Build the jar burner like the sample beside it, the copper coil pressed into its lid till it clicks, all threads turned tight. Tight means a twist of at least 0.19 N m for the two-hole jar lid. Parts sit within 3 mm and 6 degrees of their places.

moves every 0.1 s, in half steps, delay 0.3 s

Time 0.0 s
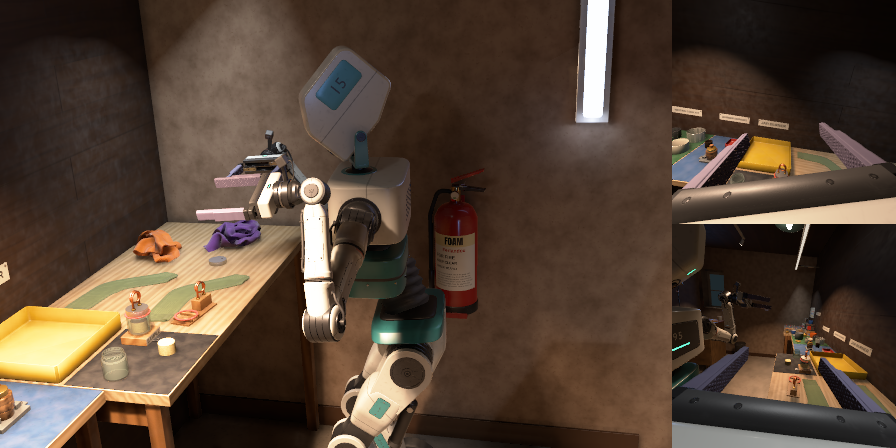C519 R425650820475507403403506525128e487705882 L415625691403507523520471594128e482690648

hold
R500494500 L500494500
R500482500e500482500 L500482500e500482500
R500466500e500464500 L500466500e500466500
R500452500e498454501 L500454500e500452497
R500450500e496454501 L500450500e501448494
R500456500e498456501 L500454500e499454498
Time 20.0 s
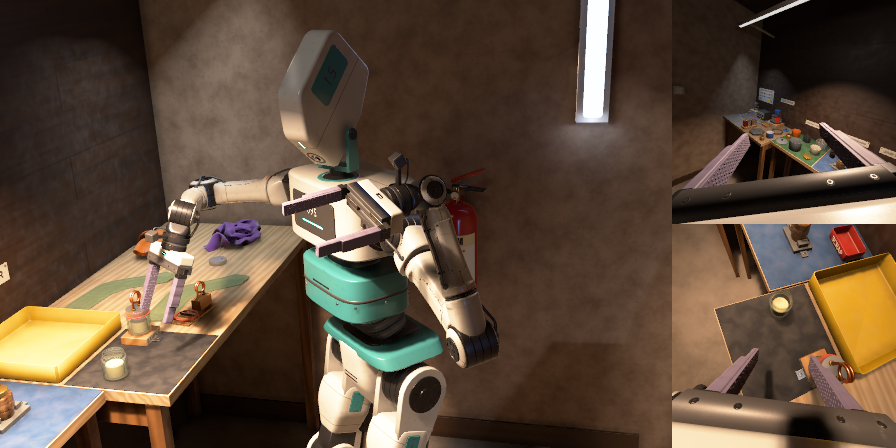C519 R377701698467592480428489568092e400647786 L477607572411507455455471585128e556672582

R512526604495484486500
R509528599490484487500
R503528586490486490500
R502528572492488493500
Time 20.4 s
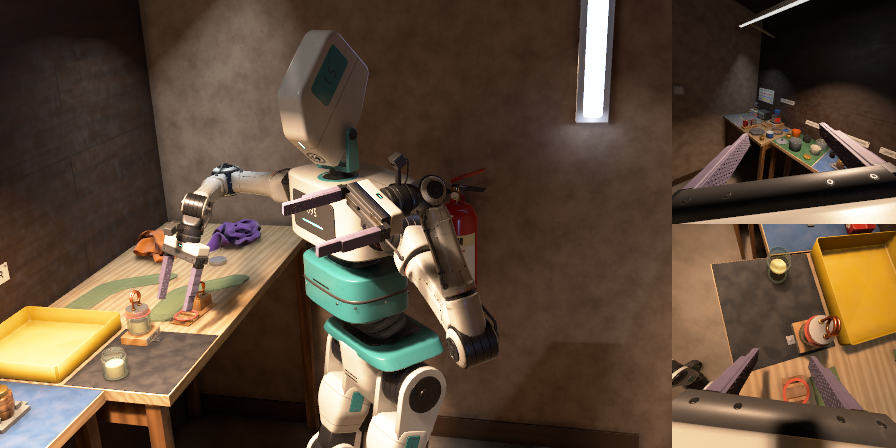C519 R382705721474594478420492559092e417643809 L477607572411507455455471585128e556672582

R500524556496490495500
R501518540
R501512522502498499500
R500504507
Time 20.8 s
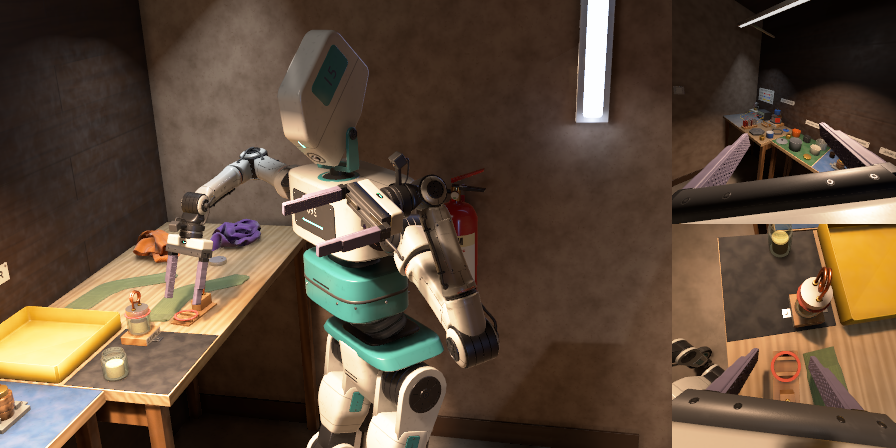C519 R382711737482594470415500552092e433636820 L477607572411507455455471585128e556672582

hold
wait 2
R500514497
R499530496
R499540496
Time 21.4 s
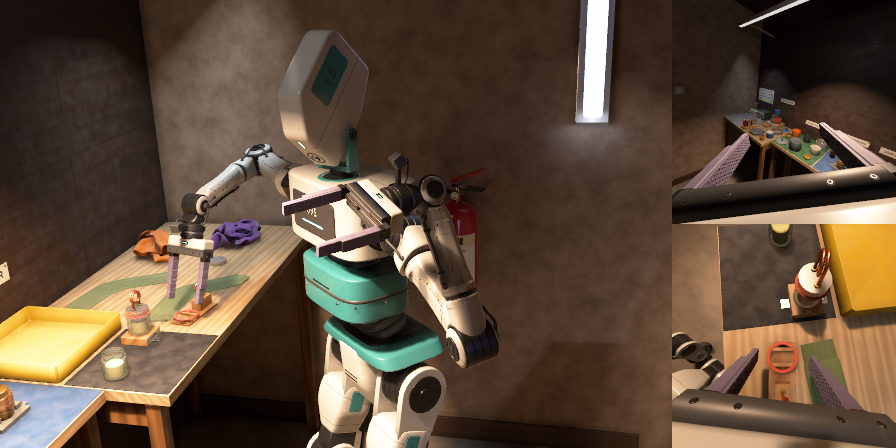C519 R382712740483594470414500551092e435635821 L477607572411507455455471585128e556672582

R502542499
R502536499
R500528500
R500514500
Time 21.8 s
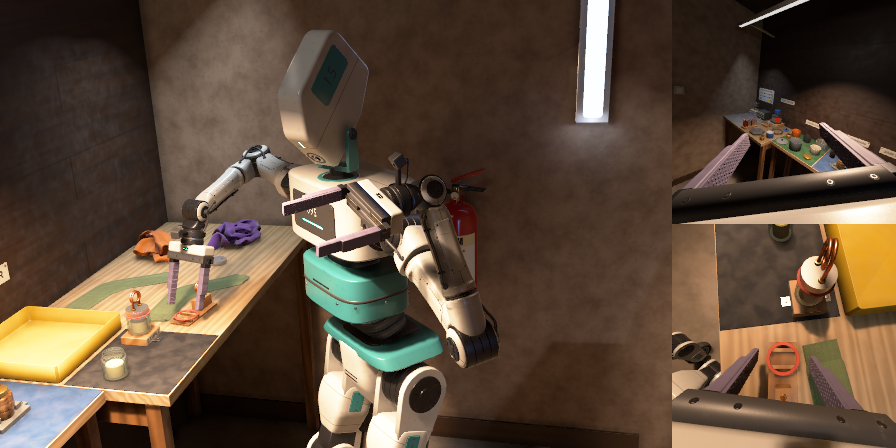C519 R382719739483594470414500551092e433636820 L477607572411507455455471585128e556672582

hold
hold
hold
R500500500500500500472
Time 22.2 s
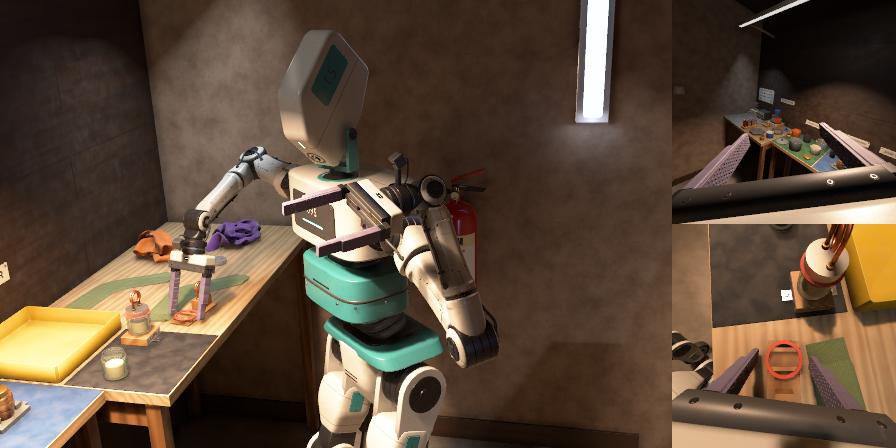C519 R382724739483594470414500551092e432637819 L477607572411507455455471585128e556672582

hold
hold
hold
hold
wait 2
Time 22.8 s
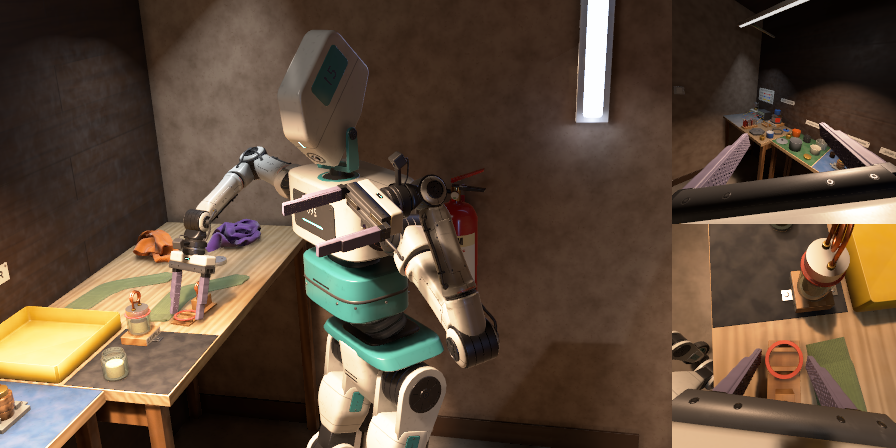C519 R382724739483594470414500551067e432637819 L477607572411507455455471585128e556672582

hold
R499484496
R499466488501504502500
R497452470504508505500
R498446448506512505500
R497450427509514508500
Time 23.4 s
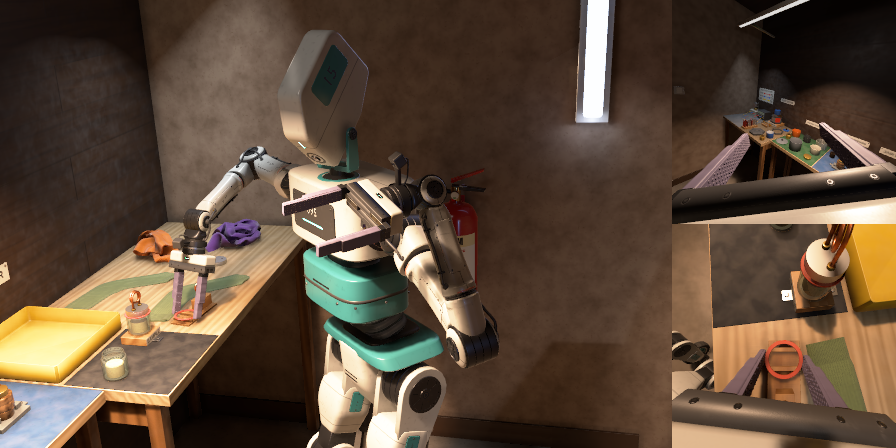C519 R382722738482594470414500551067e432637819 L477607572411507455455471585128e556672582

R494458414511514511500e409536431
R494470406510514510500e402534409
R490480402505516509500e409524398
R484490401499514506500e426522401
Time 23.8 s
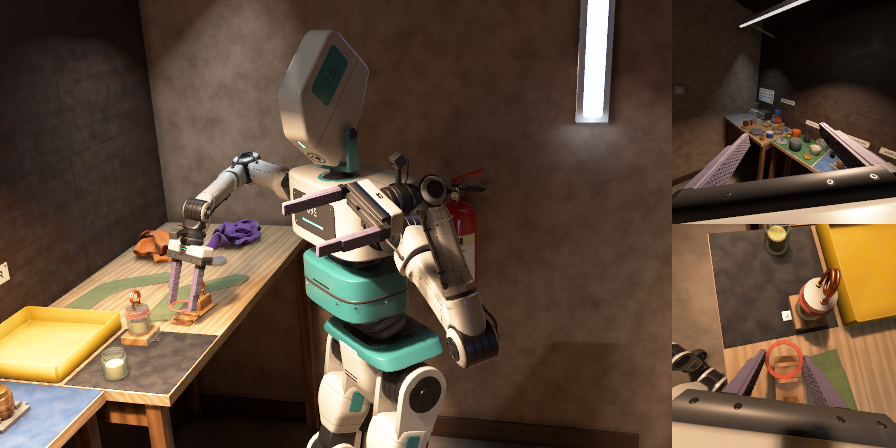C519 R382711726475594478419493559067e418643810 L477607572411507455455471585128e556672582

R476494400492512503500
R467498402489510499500
R457496405486510495500
R448492409486510495500
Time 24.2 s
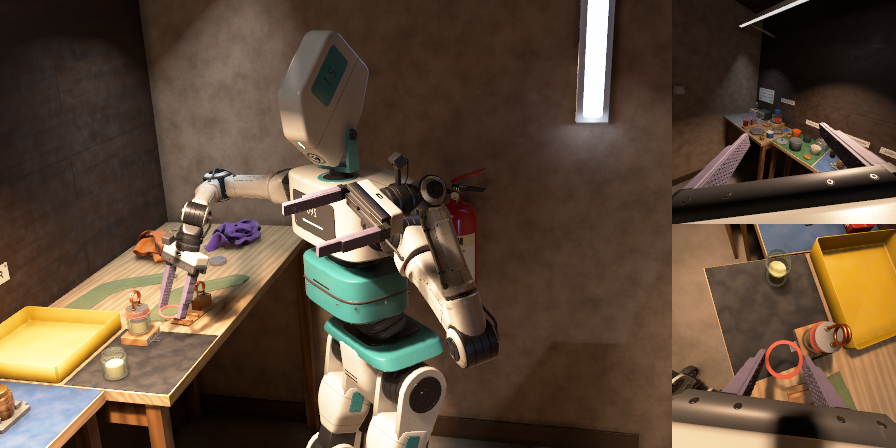C519 R379707704468593483427487567067e402648788 L477607572411507455455471584128e556672582

R441488414486510495500
R441486420489510496500
R444486427493510498500
R450486438496510501500
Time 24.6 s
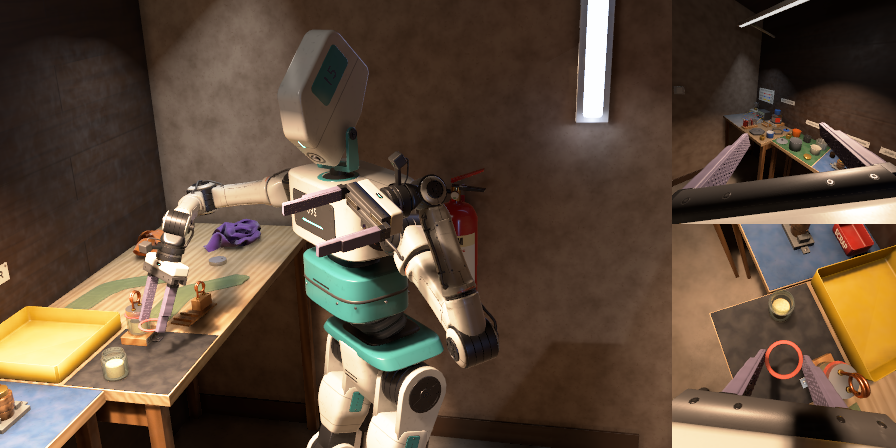C519 R369706684469592478432495573067e395651772 L477607572411507455455471584128e556672582

R455488449497508502500
R465490461497506502500
R476492473498504501500
R486496485498502501500
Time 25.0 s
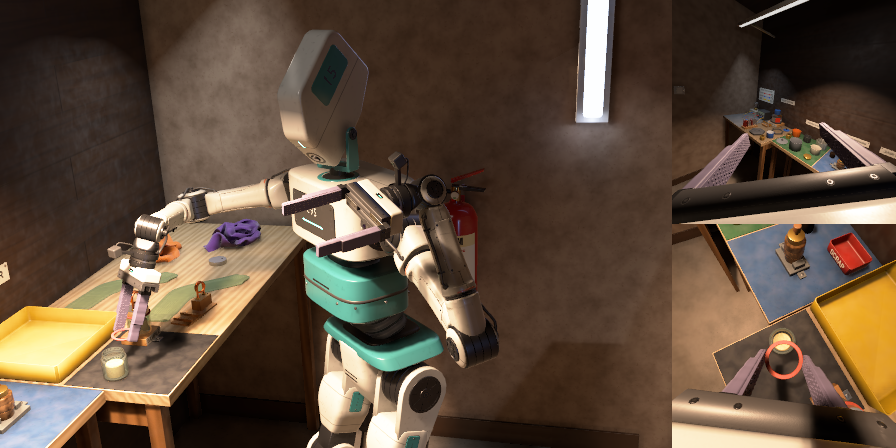C519 R357703669469592476438499578067e392650757 L477607572411507455455471584128e556672582

hold
hold
hold
hold
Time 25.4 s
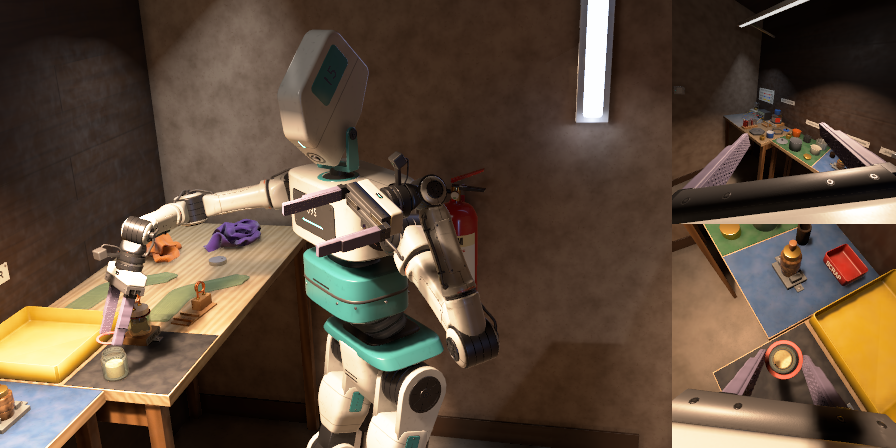C519 R353701664468592476440500580067e392650752 L477607572411507455455471585128e556672582

R501512502496500505500
R501524502493500508500
R500530503493500510500e503512523
R500526500493500510500
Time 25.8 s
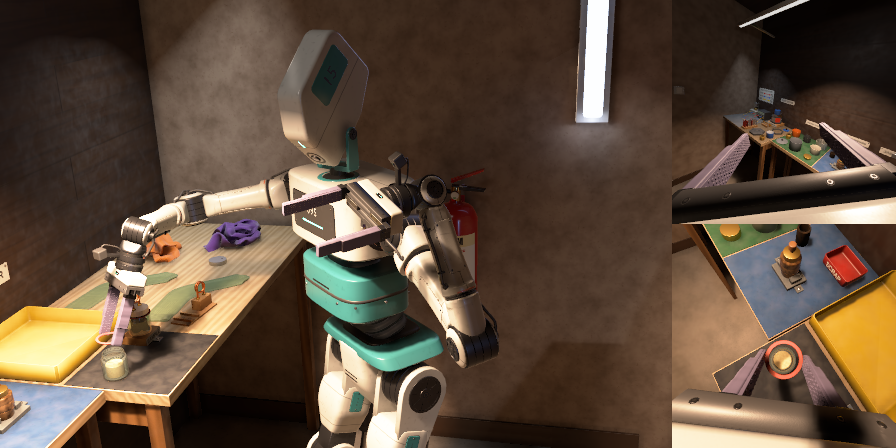C519 R353702664468591476440500580067e392650753 L477607572411507455455471585128e556672582

R500520500495500506500
R500516500
R500514500
R500514500
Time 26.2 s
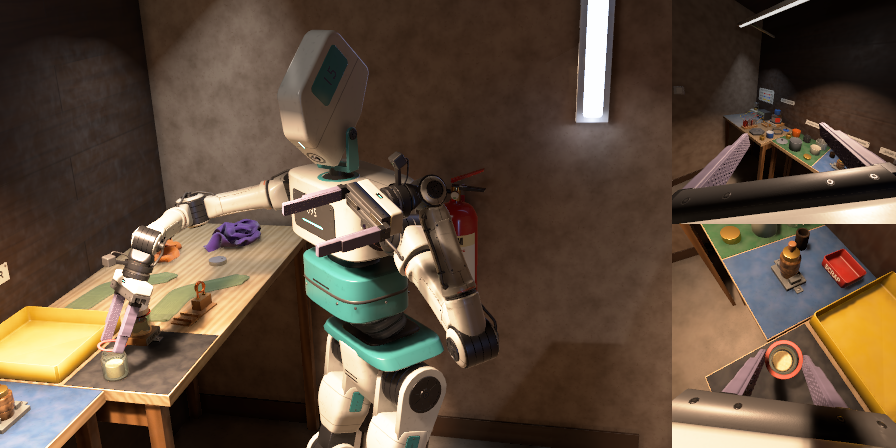C519 R353708664461588471440500580067e393653758 L477607572411507455455471585128e556672582

R499510498500500497500
R499506498504500495500
R499506498510500487500
R500508500515500481500
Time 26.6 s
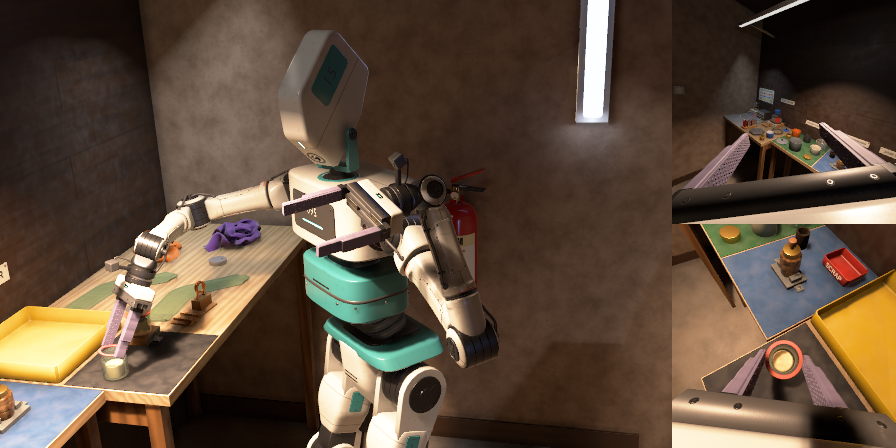C519 R353711664461587471440500580067e393654757 L477607572411507455455471585128e556672582

R503508500511500484500
R501510502507500492517
R500508503
R500504500
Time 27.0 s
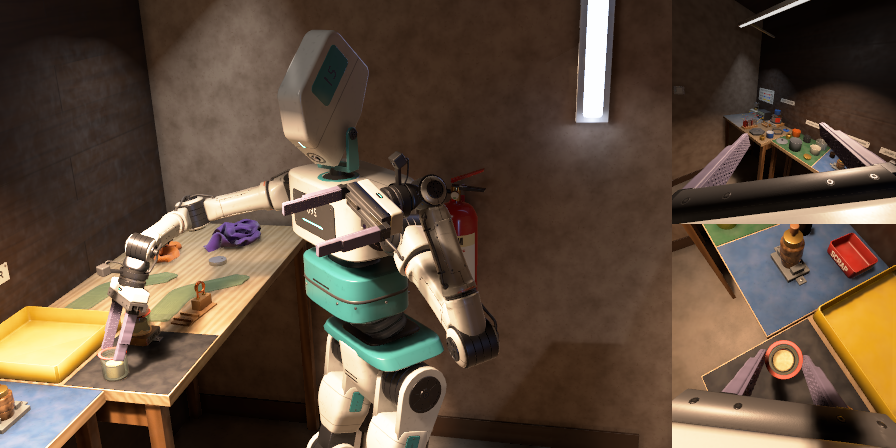C519 R353712664471593478440500580067e393653751 L477607572411507455455471585128e556672582

hold
hold
hold
hold
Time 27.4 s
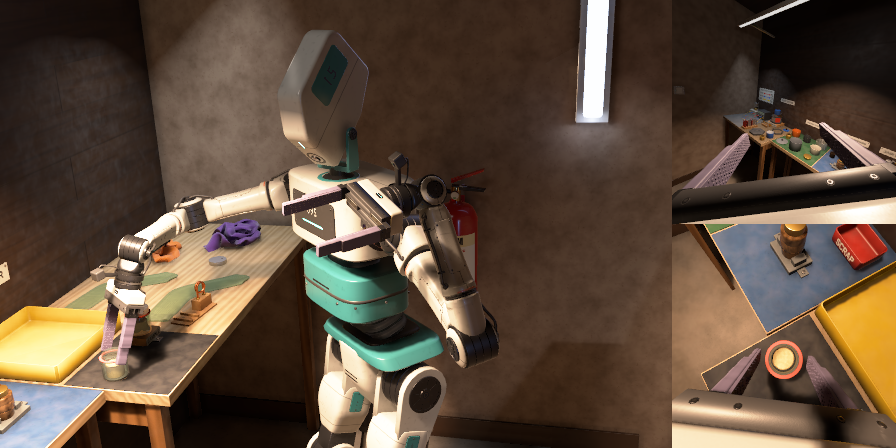C519 R353714664472594480440500580084e393653750 L477607572411507455455471585128e556672582

R500482500 L483508498502510496467
R501462504499502498500 L465520497504522492500
R498444517499506498500 L443532498504530489500
R494436535498510497500 L425542507503536488500
R489434561496514498500 L413550519503536490500
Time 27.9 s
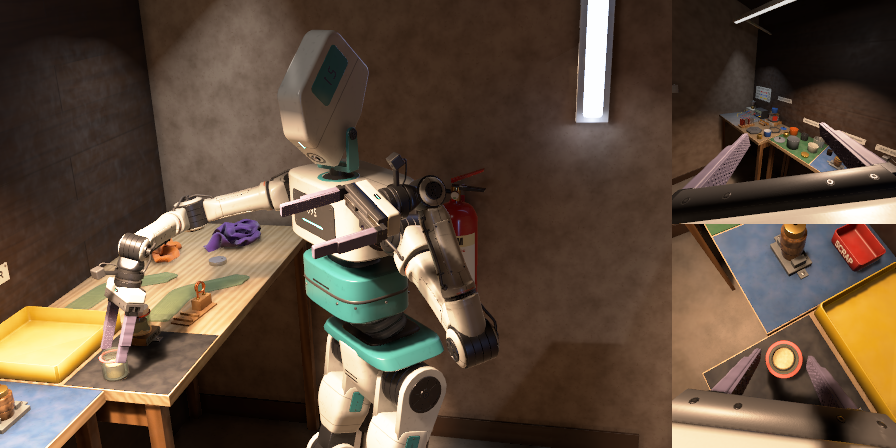C519 R353710665472594479441500580084e392652751 L473609571408510462461471587128e555673582

R488444585497518502500 L412556527501534492500
R486454599496518508500 L415560538500528493500
R487464604497518510500 L421562541498524497500
R488472605500520507500 L424564546496522498500
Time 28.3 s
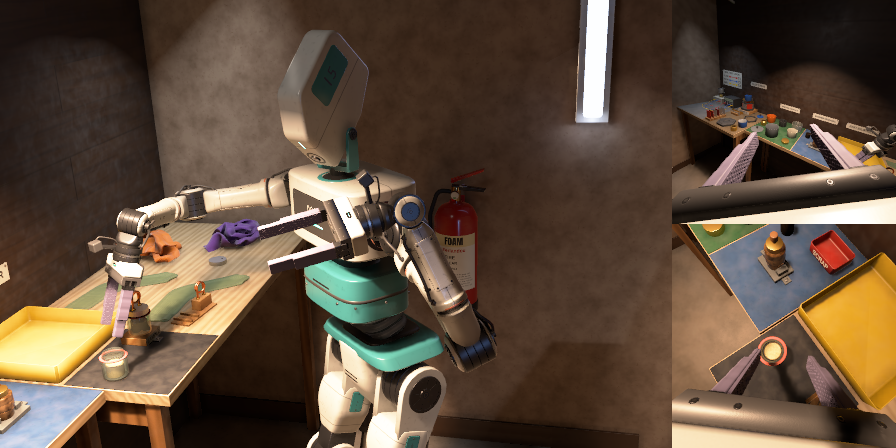C519 R351696677470593480449502586084e392647762 L456619575403519488483472594095e554674582

R492476607501520504500 L428568548496520498500
R495476608502518503500 L432568553497518500500
R499476610504518499500 L436568554496516501500
R503478609503518498500 L437570556494516502500
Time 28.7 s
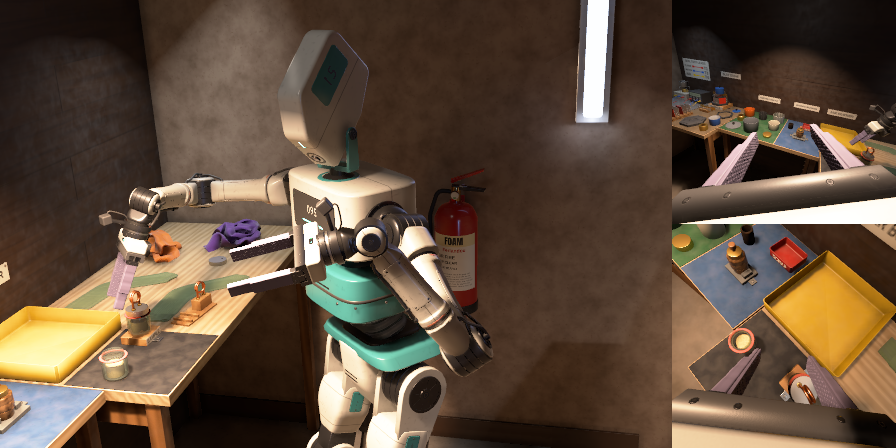C519 R349689700462591483462501592084e398644781 L439633584402521504498474597095e552678583

R506482609503518498500 L440570556494514502500
R513488611506518498500 L441568558496514501500
R517492611506518498500 L442568560494514499500
R520502608503520498500 L441568558493512500500
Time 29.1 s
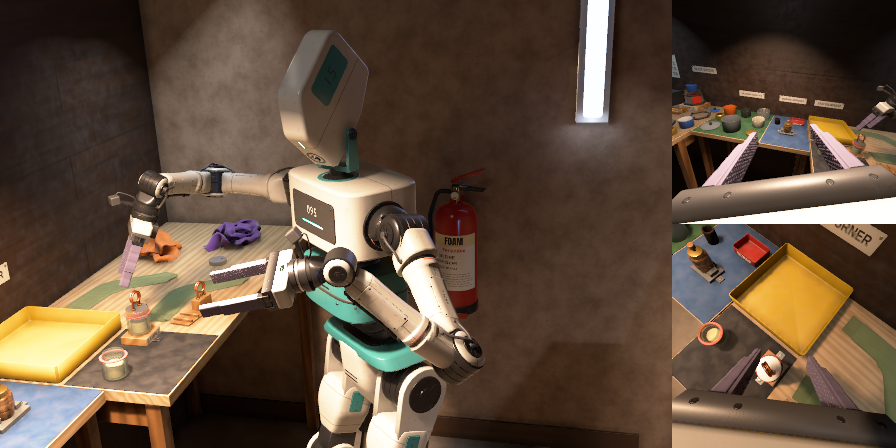C519 R349684724460591490475499597084e406642797 L425649596403520515510477597095e547684586

R523510609503520498500 L442568560493512500500
R526520606503518498500 L441568561494512499500
R529528604505518496500 L442568560494510499500
R530536601505518496500 L442566560493510498500
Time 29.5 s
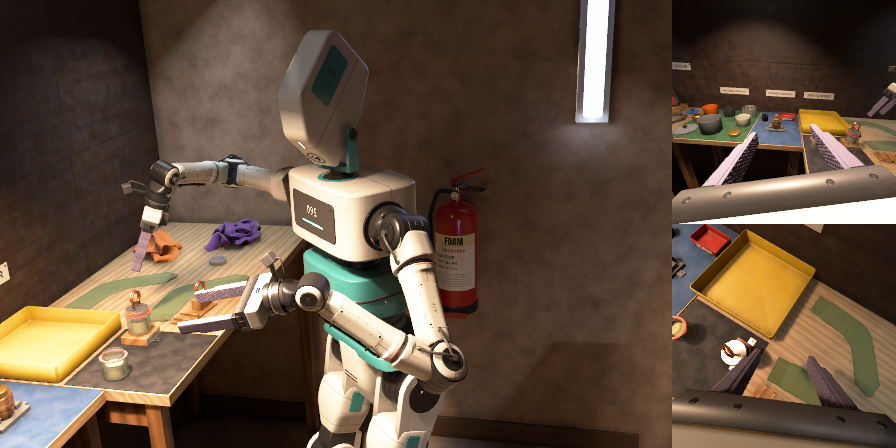C519 R354684748461592499489497599084e420639811 L412664610405521523520482596095e539691590

R531540600504518499500e575488541 L441566561493510498500
R531542600504518499500 L442566562493510498500
R530544598503520498500 L442564562492510499500
R530544598503520498500 L441564561492508499500
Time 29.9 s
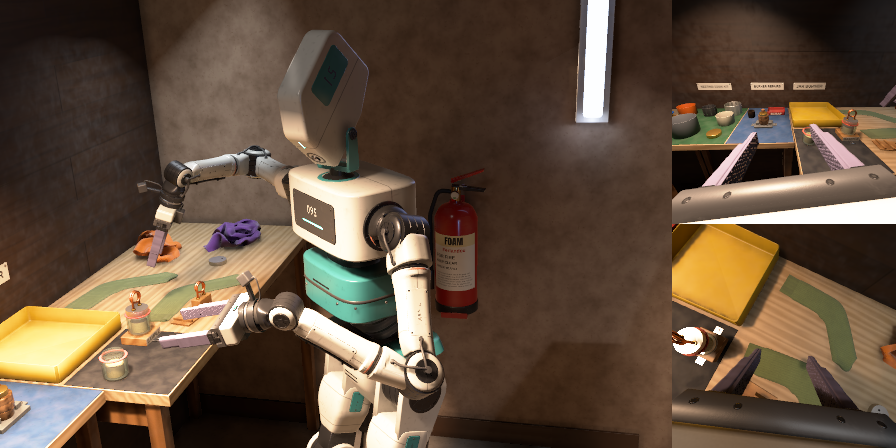C519 R361692770462592507502494600084e436636821 L399678623407523530527487595095e528698596

R533540598504518499500 L441566561493508498500
R534536600504518499500 L444564561493508498500
R533530601503518498500e561488511 L444566561492508499500
R534524603500518493500e553494507 L444566558492508499500
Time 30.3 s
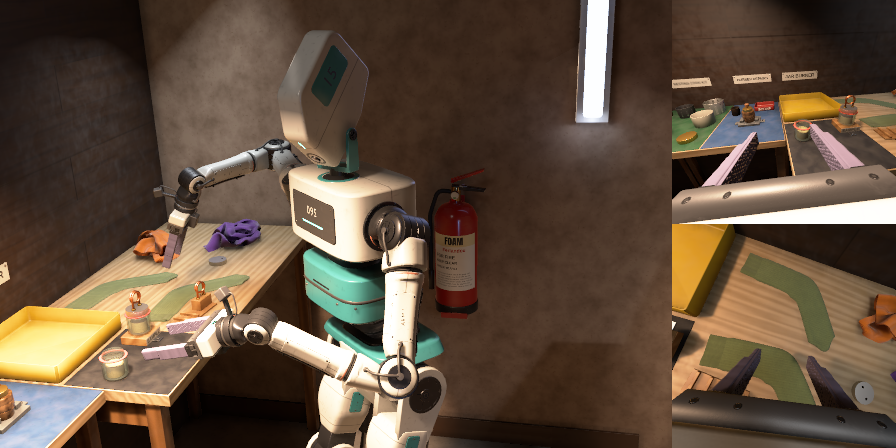C519 R368701792465593514516491598084e452632826 L386693637410526535534492594095e516703604

R537518603496518488500e546494505 L446564557493506498500
R538514602487518480500e530498502 L452556549494506499500
R539514599479518473500 L460548543494504499500
R539514593478518471500 L469536532496502498500
